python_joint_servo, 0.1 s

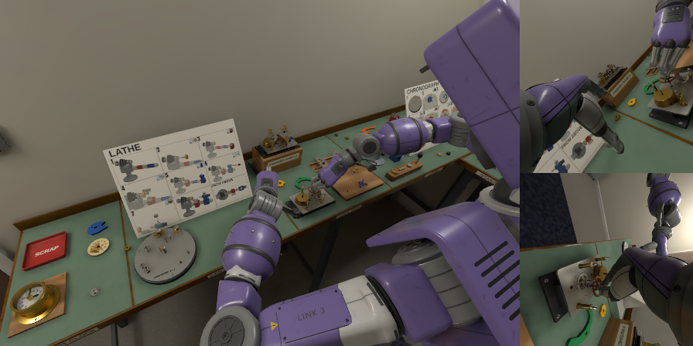R joints 106 37 -100 101 100 -29 -76, 511 25 74, 53 26 -81, -44 90 1, 0, tips 15 38 124, 16 56 125, 6 44 71, -10 40 63. L joints 53 69 -40 120 46 -29 22, 527 205 118, 42 -19 -89, -75 48 -45, 96, tips 15 12 123, 24 -105 124, 6 -106 125, -10 -40 66. Torso joints 443. Base. Camera 31 498 713, 66 -34 -67, -46 -89 0
right.servo_j([1.852, 0.646, -1.741, 1.763, 1.749, -0.505, -1.321])
right.gripper.move(0.000)
right.move_thumb(0.015, 0.038, 0.124)
right.move_index(0.016, 0.056, 0.125)
right.move_middle(0.006, 0.044, 0.071)
right.move_ring(-0.010, 0.040, 0.063)
left.servo_j([0.923, 1.202, -0.699, 2.095, 0.798, -0.511, 0.388])
left.gripper.move(0.096)
left.move_thumb(0.015, 0.012, 0.123)
left.move_index(0.024, -0.105, 0.124)
left.move_middle(0.006, -0.106, 0.125)
left.move_ring(-0.010, -0.040, 0.066)
torso.move(0.443)
base.move(0.000, 0.000, 0.000)

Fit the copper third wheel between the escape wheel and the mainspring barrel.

right.servo_j([1.834, 0.643, -1.726, 1.746, 1.779, -0.512, -1.351])
right.move_thumb(0.016, 0.042, 0.123)
right.move_index(0.017, 0.053, 0.125)
left.move_index(0.024, -0.106, 0.124)
left.move_middle(0.005, -0.106, 0.125)
